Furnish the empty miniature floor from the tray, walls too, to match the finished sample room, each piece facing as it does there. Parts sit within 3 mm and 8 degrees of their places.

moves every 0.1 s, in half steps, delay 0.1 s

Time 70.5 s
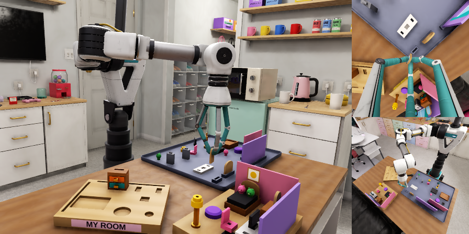C511 R530561449500600498592499460002t500489699i505504699m495504699e436484456

R432472482495446503500i492491496m507492496
R432486482495446503500
R432494482495446503500
R432496482496448502500i490494496m509494496
R432496482496448500500
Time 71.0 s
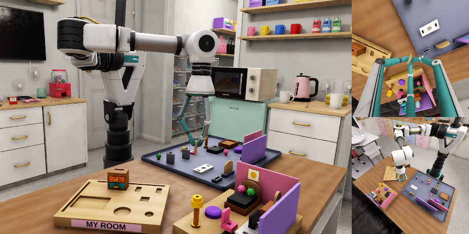C511 R517557445500600495600500495002t500489699i505503699m495503699e423482452

R432496482496448500500
R432498482496446500500
R432498482496446500500e421504492
R432498482497446499500
R432496482497448499500
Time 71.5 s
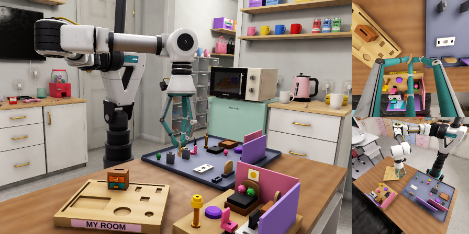C511 R503557441503600492595500531002t500489699i504504699m495504699e408483450

R430498483497448499500
R432498482496446497500
R432498482496446497500
R431498480496446497500
R431498480496448497500
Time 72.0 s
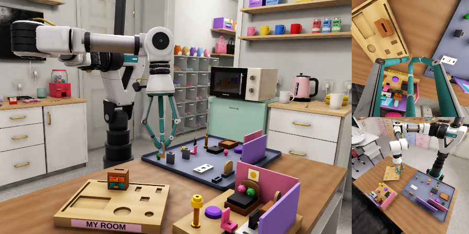C511 R490557437507599492578499563002t500489699i504504699m495504699e392485451

R431498480496448497500
R431496480496446497500i491492496m509493496
R431496480496446497500
R431496480498446496500
R431498480498446496500
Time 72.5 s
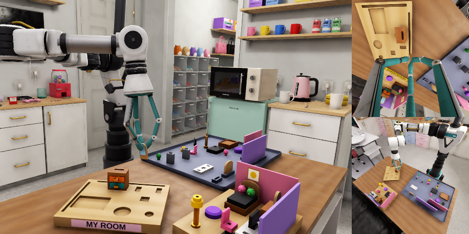C511 R477557433512599493550500586002t500489699i505504699m495504699e376488454

R433498481498446496500
R437498484498448496500
R447496485498452496500
R459496488498460496500
R474498494499472498500
